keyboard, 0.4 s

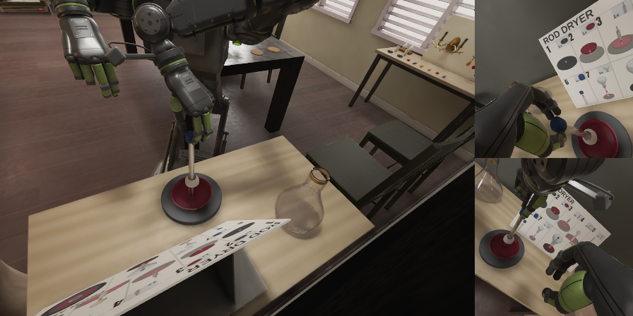R -262 291 470, -1 100 0, 54 1 -84, 19, tips 15 30 124, 24 64 125, 6 64 125, -10 40 66, -21 39 59. L -65 344 402, 0 100 0, -80 0 61, 27, tips 15 -27 124, 24 -68 125, 6 -69 126, -10 -43 56, -22 -42 51. Base. Camera 1379, 10 71 70, 99 -13 0

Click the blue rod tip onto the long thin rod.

L> d2 r22 w1 z3 index 0 -1 0 middle 0 -1 0 ring 0 2 8 little 1 3 5
